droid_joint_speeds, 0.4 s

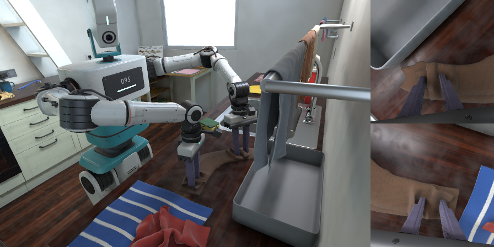R joints 99 18 -108 85 -80 75 -125, 489 -63 928, 0 0 -100, 17 -98 0, 34. L joints 102 31 -116 79 -77 65 -170, 573 184 929, 11 -7 -99, -55 -84 0, 34. Torso joints 396. Base. Camera 823 -566 1444, -52 73 -44, 83 55 -6

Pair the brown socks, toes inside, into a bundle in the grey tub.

[0.03, 0.05, -0.06, 0.03, 0.02, -0.04, -0.03, 0.61, 0.02, 0.00, -0.06, -0.06, 0.05, -0.03, -0.07, 0.61, 0.002, 0.000, 0.000, 0.000]
